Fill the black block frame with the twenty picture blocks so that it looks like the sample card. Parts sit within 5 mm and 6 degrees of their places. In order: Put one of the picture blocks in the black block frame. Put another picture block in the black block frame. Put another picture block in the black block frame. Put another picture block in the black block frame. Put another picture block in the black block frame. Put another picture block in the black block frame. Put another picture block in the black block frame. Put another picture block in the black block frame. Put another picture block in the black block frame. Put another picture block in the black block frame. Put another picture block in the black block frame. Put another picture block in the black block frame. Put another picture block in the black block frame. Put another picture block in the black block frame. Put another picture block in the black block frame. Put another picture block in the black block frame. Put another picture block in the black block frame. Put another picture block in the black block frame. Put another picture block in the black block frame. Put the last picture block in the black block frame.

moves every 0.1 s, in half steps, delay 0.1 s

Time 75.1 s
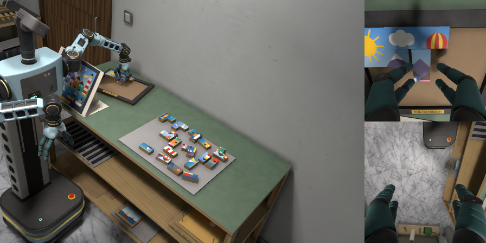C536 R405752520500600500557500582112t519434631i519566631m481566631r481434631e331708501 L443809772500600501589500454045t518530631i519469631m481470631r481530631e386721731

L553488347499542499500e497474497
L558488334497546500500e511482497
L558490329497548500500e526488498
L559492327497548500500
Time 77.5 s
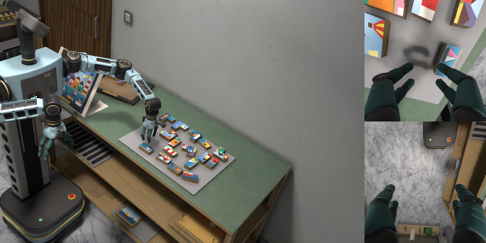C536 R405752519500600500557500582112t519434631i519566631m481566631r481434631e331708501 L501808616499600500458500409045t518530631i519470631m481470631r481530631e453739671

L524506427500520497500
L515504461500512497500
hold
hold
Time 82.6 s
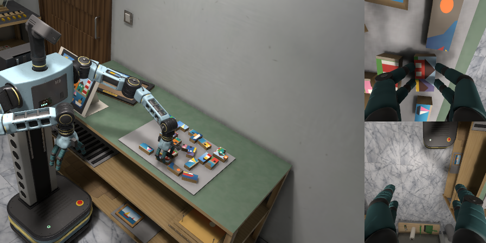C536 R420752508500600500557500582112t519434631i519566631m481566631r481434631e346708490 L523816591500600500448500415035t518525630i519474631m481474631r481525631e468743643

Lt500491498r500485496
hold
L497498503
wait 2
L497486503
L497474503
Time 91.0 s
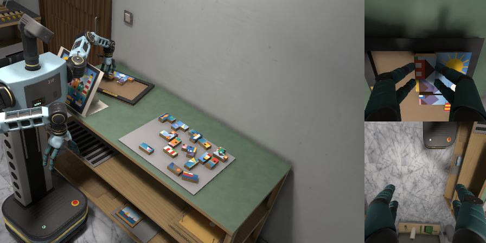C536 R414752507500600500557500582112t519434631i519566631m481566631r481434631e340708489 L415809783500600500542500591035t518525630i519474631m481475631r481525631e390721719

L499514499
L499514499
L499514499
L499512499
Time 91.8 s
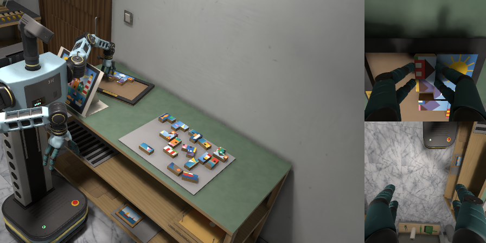C536 R414752507500600500557500582112t519434631i519566631m481566631r481434631e340708489 L415812784500600500542500591035t518525631i519474631m481474631r481526631e391724719

Lt500503500i500497500m500497500r500503500
hold
hold
Lm500499500
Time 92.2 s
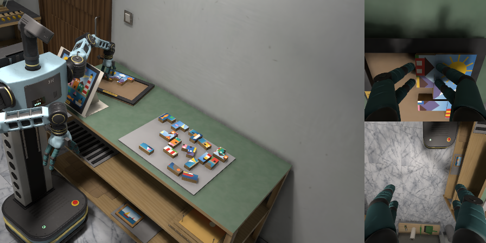C536 R414752507500600500557500582112t519434631i519566631m481566631r481434631e340708489 L415812784500600500542500591041t518528631i519471631m481471631r481529631e391724719

Lr500501500
Lt500501500
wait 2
L499492499
L500484497t500506500i500493500m500493500r500507500
L507480487500510500500t500518500i500481500m500482500r500518500
L518480472500522500500t500522500i500478500m500478500r500522500
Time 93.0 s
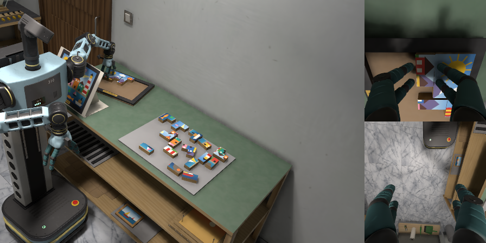C536 R414752507500600500557500582112t519434631i519566631m481566631r481434631e340708489 L415810784500600500543500590054t518535631i519465631m481465631r481535631e391723719

L535484450500542500500t500517500
L554484429501560499500
L572486407501578499500i500496500
L582488392499590499500
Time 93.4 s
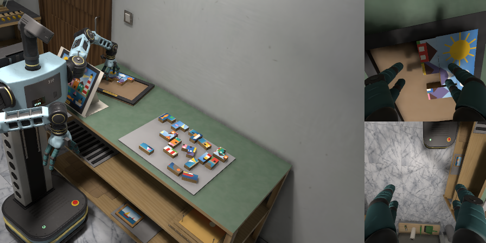C536 R414752507500600500557500582112t519434631i519566631m481566631r481434631e340708489 L423808775500600501566499575087t518552631i519449631m481449631r481551631e389714718

L589490382499598499500m500499500
L592490379499602499500e507462490
L594492378499604499500e512472492
L594492378499604499500e517482495
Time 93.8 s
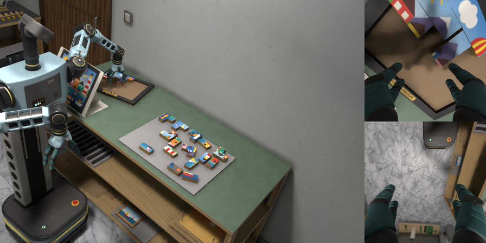C536 R414752507500600500557500582112t519434631i519566631m481566631r481434631e340708489 L437807757500600501595500531088t518552631i519448631m481448631r481551631e391706716

L594494378499604499500e527488496
L595494379499602499500e534494498
L592496379500602500500e540504501
L592498379500602500500
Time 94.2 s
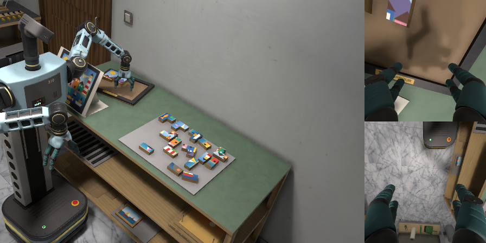C536 R414752507500600500557500582112t519434631i519566631m481566631r481434631e340708489 L452806738500600500597500476088t518552631i519448631m481448631r481551631e396704715

L592498379499602499500
L592498379499602499500
L592498379499602499500
L592498379499602499500
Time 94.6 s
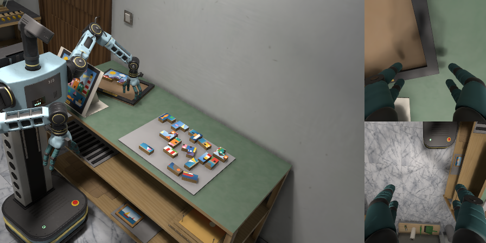C536 R414752507500600500557500582112t519434631i519566631m481566631r481434631e340708489 L467806720500600500570500428088t518552631i519448631m481448631r481551631e405707715

L592498379499602499500
L592498379499602499500e577548491
L591498381499602499500e580554485
L592500379500602497500e583562479
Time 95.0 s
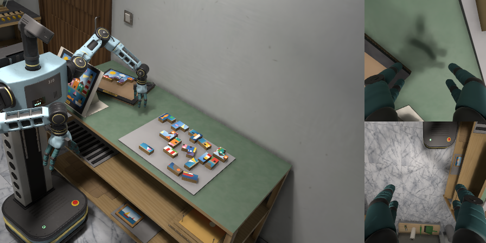C536 R414752507500600500557500582112t519434631i519566631m481566631r481434631e340708489 L482806701500600500521500402088t518552631i519448631m481448631r481552631e417714714

L592500379500602497500e587560470
L592500379500602497500
L592502379500602497500
L592502379500602497500
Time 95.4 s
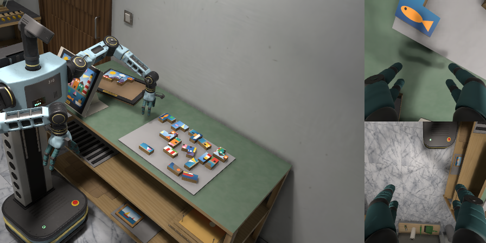C536 R414752507500600500557500582112t519434631i519566631m481566631r481434631e340708489 L497806683500600500466500406088t518552631i519448631m481448631r481552631e431723709

L592504379501602499500
L591504378501602499500
L591506378501602499500
L591504381500600497500
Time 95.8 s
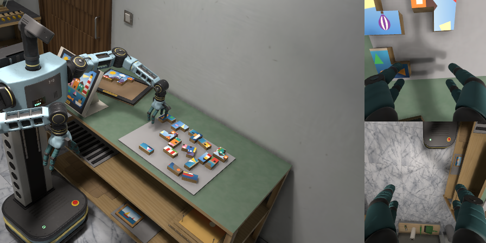C536 R414752507500600500557500582112t519434631i519566631m481566631r481434631e340708489 L514808661500600500417500444088t518552631i519448631m481448631r481552631e445734696

L583506390500594497500
L573506403500582497500
L556506425500564497500
L538506447500544497500
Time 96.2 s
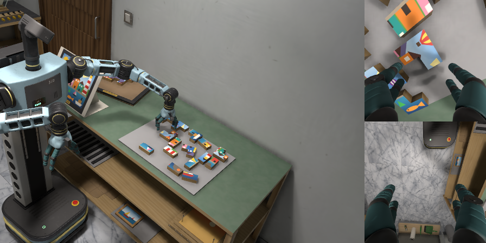C536 R414752507500600500557500582112t519434631i519566631m481566631r481434631e340708489 L525809648500600499402499481088t518552631i519448631m481448631r481552631e455741679

L522504471500526497500
hold
hold
hold
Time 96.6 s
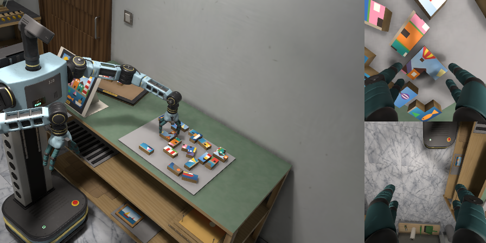C536 R414752507500600500557500582112t519434631i519566631m481566631r481434631e340708489 L528809644500600499400500492088t518552631i519448631m481448631r481552631e457742673

L497498500
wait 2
L499502501
L497508503
L497512503
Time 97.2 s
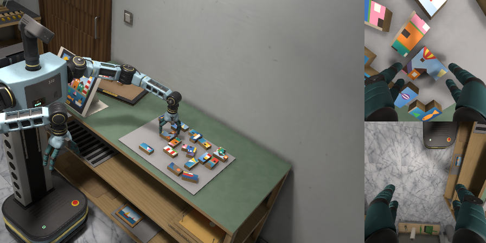C536 R414752507500600500557500582112t519434631i519566631m481566631r481434631e340708489 L528810644501600499400501492088t518552631i519448631m481448631r481552631e457742673

L497514503
L499514501
L497514500
L497514500
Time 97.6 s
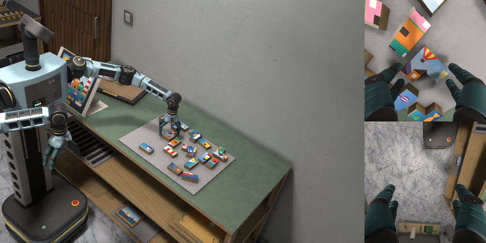C536 R414752507500600500557500582112t519434631i519566631m481566631r481434631e340708489 L528813645500600500400500492088t518552631i519448631m481448631r481552631e457743673

L497512500
L497512500
L497510500
hold
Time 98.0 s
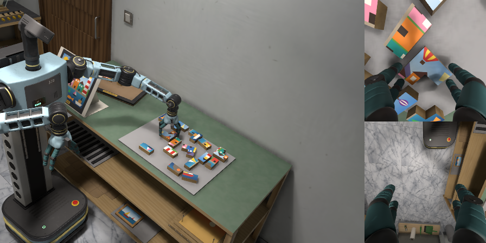C536 R414752507500600500557500582112t519434631i519566631m481566631r481434631e340708489 L528815645500600499400500492088t518552631i519448631m481448631r481552631e457744672

hold
L497500500
Lt500487500i500512500m500512500r500488500
hold
Li500511500m500511500r500489500
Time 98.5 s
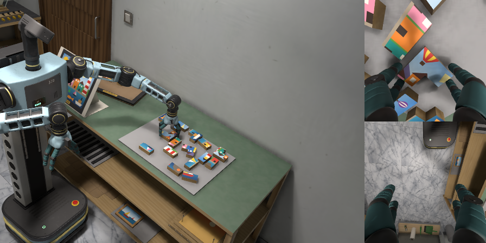C536 R414752507500600500557500582112t519434631i519566631m481566631r481434631e340708489 L528815645501600499400500492078t518546631i519452631m481452631r481547631e457744672

Lt500500501i500503501m500504501r500496501
Lt500496501i500510501m500511501r500490501
Lt500492500i500515500m500516500r500485500
Lm500515500
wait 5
L496496501
hold
L496496501501498501500
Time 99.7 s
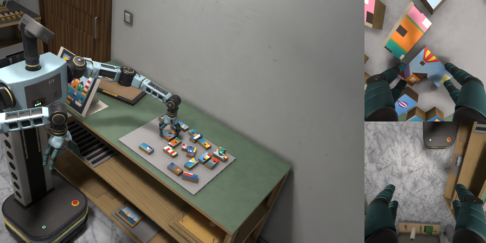C536 R414752507500600500557500582112t519434631i519566631m481566631r481434631e340708489 L528815645501600500400501492074t519545631i519454632m481454632r481546631e457744672

hold
L497498500
hold
hold
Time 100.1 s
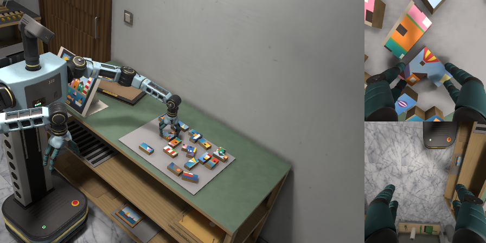C536 R414752507500600500557500582112t519434631i519566631m481566631r481434631e340708489 L528815645500600500400500491074t519545631i519454632m481454632r481546631e457744671

L497486500
L497472500
L497454500
L496444501
L488448511500490500500
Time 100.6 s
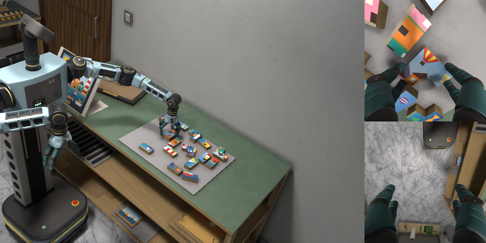C536 R414752507500600500557500582112t519434631i519566631m481566631r481434631e340708489 L528811645500600500400500491074t519545631i519454632m481454632r481546631e457742673

L480462528500478500500
L466474554500458500500
L451484579500440500500
L438488603500420500500
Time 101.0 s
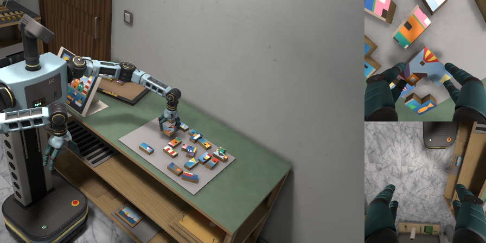C536 R414752507500600500557500582112t519434631i519566631m481566631r481434631e340708489 L525805650500600500402500478074t519545631i519454632m481454632r481546631e454740682

L428490621500408500500
L422490630499400501500
L419490632499396501500
L418492634499394501500
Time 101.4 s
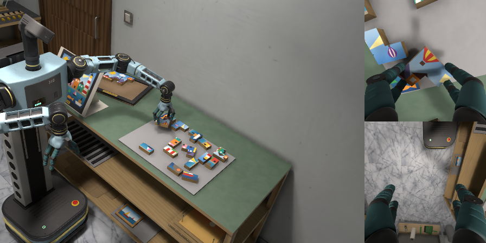C536 R414752507500600500557500582112t519434631i519566631m481566631r481434631e340708489 L513804670501600500429501430074t519545631i519454632m481454632r481546631e443733699

L419494635499394501500
L419496635499394501500e421440559
L419496635499394501500e422448549
L419498635499394501500
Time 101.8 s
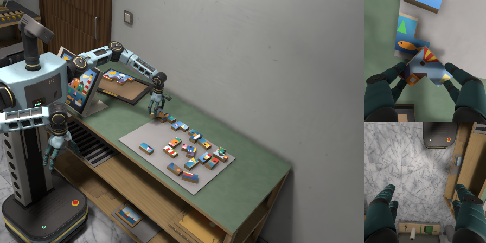C536 R414752507500600500557500582112t519434631i519566631m481566631r481434631e340708489 L503804689501600500471500404074t519545631i519454632m481454632r481546631e430723709

L419498635500396500500
L419498635500396500500i501513500m501514500r501486500
L420498634500396500500i501513500m501514500r501486500
L420498634500396500500i501513500m501514500r501486500
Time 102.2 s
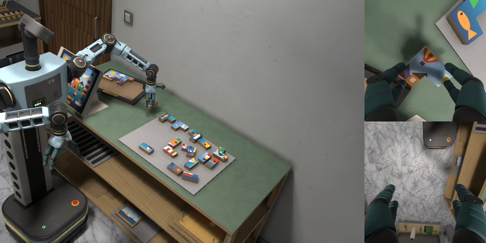C536 R414752507500600500557500582112t519434631i519566631m481566631r481434631e340708489 L490804710501600500527500404074t519545631i519454632m481454632r481546631e419715714

L420498634501396501500i501513500m501514500r501486500e450474512
L420500634501396501500i501513500m501514500r501486500e457484510
L420500634501396501500i501513500m501514500r501486500e462492509
L420502634500396500500i501513500m501514500r501486500
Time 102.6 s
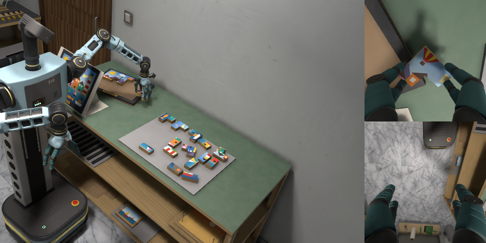C536 R414752507500600500557500582112t519434631i519566631m481566631r481434631e340708489 L478804730500600500575500434074t519545631i519454632m481454632r481546631e411712715

L420502634500396500500t499493500i501513500m501514500r501486500
L420504634500396500500i502513500m502514500r502486500
L422504632501398501500i502513500m502514500r502486500
L426504623501406501500i502513500m502514500r502486500
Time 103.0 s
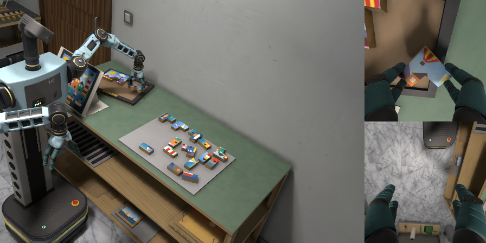C536 R414752507500600500557500582112t519434631i519566631m481566631r481434631e340708489 L466805751501600499599499485074t519545631i519454632m481454632r481546631e409713716

L437504607503418500500i502513500m502514500r502486500
L451504582503436500500i502513500m502514500r502486500
L465504559503456500500i502513500m502514500r502486500
L478504532503474500500i502513500m502514500r502486500
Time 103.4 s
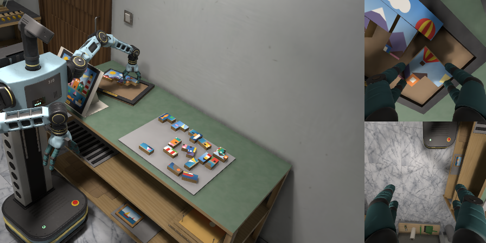C536 R414752507500600500557500582112t519434631i519566631m481566631r481434631e340708489 L456806768500600499596500528074t519545631i519454632m481454632r481546631e410718717

Li502513500m502514500r502486500
Li502513500m502514500r502486500
Li502513500m502514500r502486500
Li502513500m502514500r502486500
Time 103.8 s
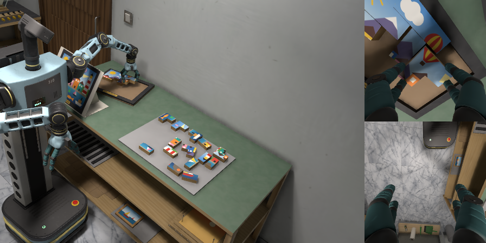C536 R414752507500600500557500582112t519434631i519566631m481566631r481434631e340708489 L454807771500600500593499536074t519545631i519454632m481454632r481546631e410719717

Li502513500m502514500r502486500
Li502513500m502514500r502486500
L500502500i502513500m502514500r502486500
L501506501i502513500m502514500r502486500
L501510501i502513500m502514500r502486500
L501512501i502513500m502514500r502486500
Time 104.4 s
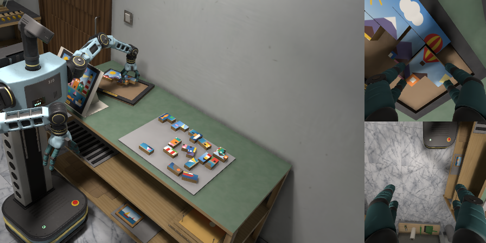C536 R414752507500600500557500582112t519434631i519566631m481566631r481434631e340708489 L455808771500600500593500536074t519545631i519454632m481454632r481546631e411720717

L500514500i502513500m502514500r502486500
L499514499i502513500m502514500r502486500
L497514500i502513500m502514500r502486500
L497512500i502513500m502514500r502486500
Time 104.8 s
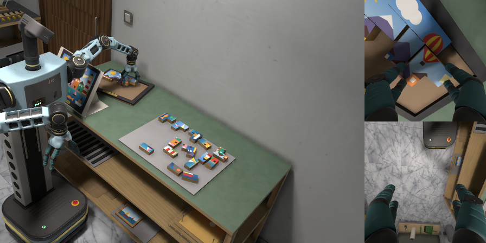C536 R414752507500600500557500582112t519434631i519566631m481566631r481434631e340708489 L455810771500600501593499536074t519545631i519454632m481454632r481546631e412721717

L496512501i502513500m502514500r502486500
L491506503i502513500m502514500r502486500
L489502503499500501500i502513500m502514500r502486500
L491500503i502513500m502514500r502486500
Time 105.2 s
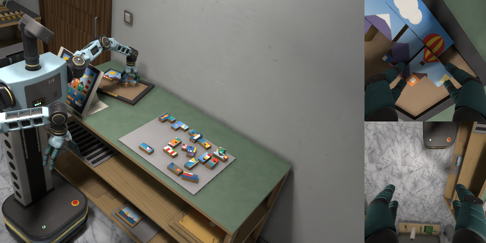C536 R414752507500600500557500582112t519434631i519566631m481566631r481434631e340708489 L454812771500600500593500536074t519545631i519454632m481454632r481546631e412723717

Lt499496500i501507500m501508500r501492500
Lt500499500i500501500m500501500r500499500
Lt500502500i500498500m500498500r500502500
Lt500504500i500496500m500496500r500504500
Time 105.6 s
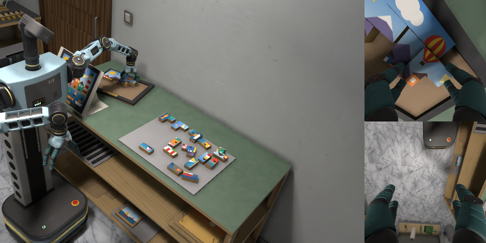C536 R414752507500600500557500582112t519434631i519566631m481566631r481434631e340708489 L454812772500600500593500536077t519546631i519453631m481453631r481547631e413723717

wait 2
Lm500501500r500501500
Lt500502500m500501500
Lm500501500
Lm500499500
hold
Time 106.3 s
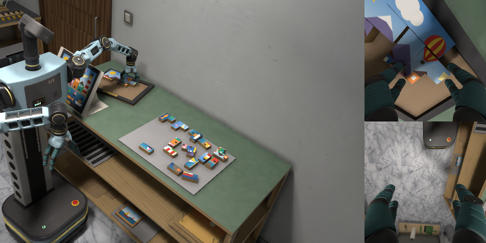C536 R414752507500600500557500582112t519434631i519566631m481566631r481434631e340708489 L454812772500600500593500536084t519551631i519450631m481450632r481550631e413723717

hold
L499490499
L500482497m500500499
L505478485
L514478468501496499500
L528480440500492500500e487458498
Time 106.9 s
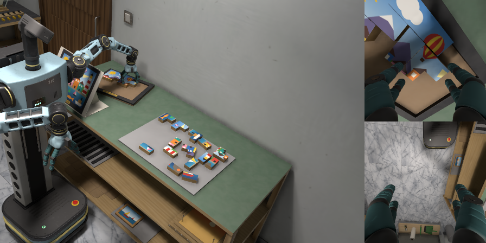C536 R414752507500600500557500582112t519434631i519566631m481566631r481434631e340708489 L455810770500600500593500536084t519551631i519450631m481450631r481550631e412720717

L545482411499488499500e490452496
L559484385499486499500e497450491
L571486366499484499500t500499500e507452487
L577488355499484499500
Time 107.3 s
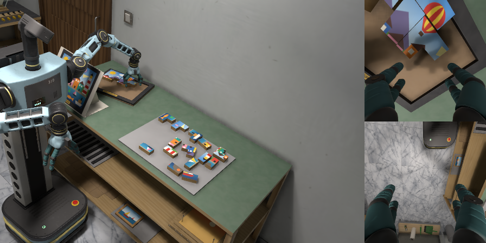C536 R414752507500600500557500582112t519434631i519566631m481566631r481434631e340708489 L464807755500600500590500543084t519551631i519450631m481450631r481550631e411712715

L579490351499482499500
L577494349497482500500
L577496349497482500500
L579498348497482500500
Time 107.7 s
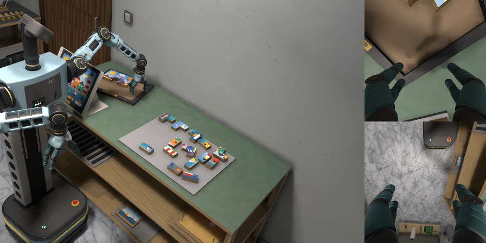C536 R414752507500600500557500582112t519434631i519566631m481566631r481434631e340708489 L477806732500600501586500551084t519550631i519450631m481450631r481550631e416708713

L579498348499480499500e550518486
L577498349499480499500
L579498351499480499500
L579498351499482499500
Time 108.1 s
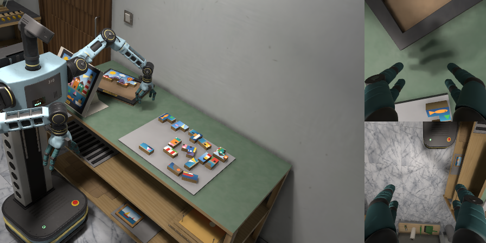C536 R414752507500600500557500582112t519434631i519566631m481566631r481434631e340708489 L489806708500600500580500560084t519550631i519450631m481450631r481550631e424711710

L579500351499482499500
L579500351499482499500
L579502351499480499500
L579502351499480499500
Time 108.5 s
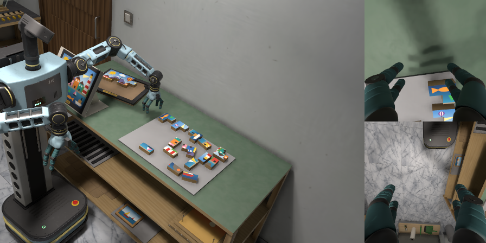C536 R414752507500600500557500582112t519434631i519566631m481566631r481434631e340708489 L502806685500600500574500567084t519550631i519450631m481450631r481550631e435723706

L579502351499480499500
L577504349500480497500
L576504350501482499500
L570504362501482499500
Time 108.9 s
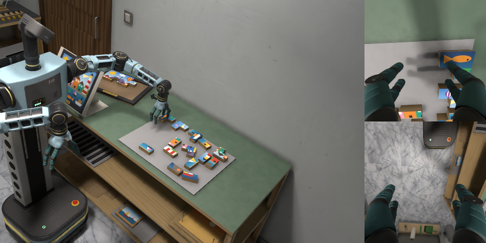C536 R414752507500600500557500582112t519434631i519566631m481566631r481434631e340708489 L515807662499600500566501575084t519550631i519450631m481450631r481550631e446740694

L562504377501486499500
L546504406500490497500
L531506434500494497500
L516504462500496497500
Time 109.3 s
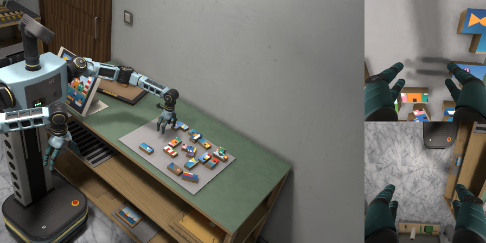C536 R414752507500600500557500582112t519434631i519566631m481566631r481434631e340708489 L524808645499600499561501579084t519550631i519450631m481450631r481550631e454747677

hold
hold
hold
hold
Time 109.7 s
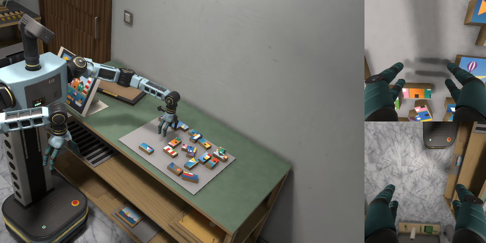C536 R414752507500600500557500582112t519434631i519566631m481566631r481434631e340708489 L525809643500600500560500580084t519550631i519450631m481450631r481550631e455748675

hold
B504500500
B511500500
B520499500
B528499500
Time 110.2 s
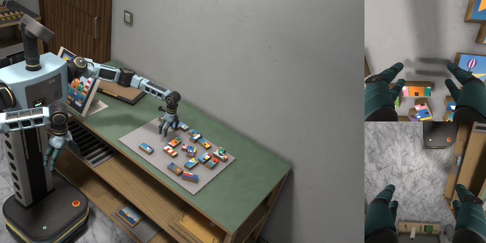C536 R416752505500600500557500582112t519434631i519566631m481566631r481434631e343708486 L528809641500600499560500580084t519550631i519450631m481450631r481550631e459748672

B536498500
B542498500
B548498500
B552498500
